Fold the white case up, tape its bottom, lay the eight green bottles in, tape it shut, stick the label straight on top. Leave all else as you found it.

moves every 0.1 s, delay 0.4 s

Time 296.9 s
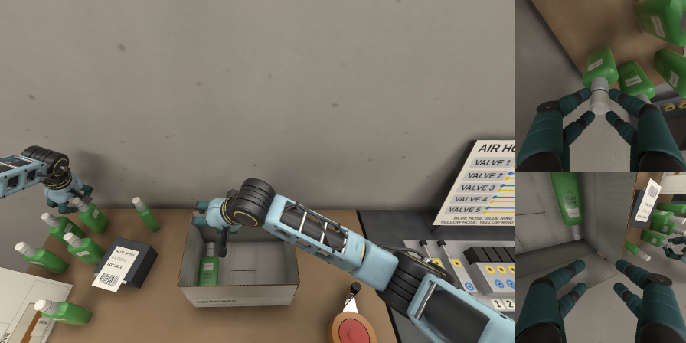C548 R474630330450582529414449498041t519472631i519528631m481528631r481472631e570603284 L362648357469594514459500409024t518519631i519480631m481486631r481514631e392559283 E500549

Lm500505500r500495500
Lm500503500r500498500
Lt500496499i500506499m500504498r500496498
Lt500493497i500511497m500508495r500491495
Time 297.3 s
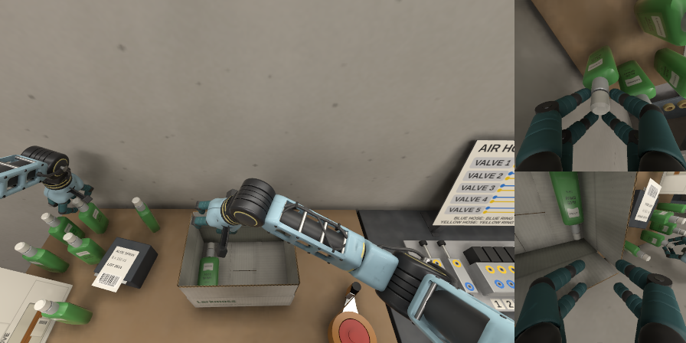C548 R474630330450582529414448498041t519472631i519528631m481528631r481472631e570603284 L362648357469594514459500409024t518520631i519480631m481492631r481508631e392559283 E500549

Lt500492497i500512496m500510495r500490495
Lt500492497i500512496m500510495r500490495
hold
hold
Lt500493498
L501498498
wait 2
R515495498495504502500 L502497498t500487495i500520492m500517491r500483491
R529490497490508503500 L502495498t500480491i500530485m500527483r500473483
R540487497487511504500 L502491498t500479490i500532483m500529480r500471480
R543486496486512504500 L502485498
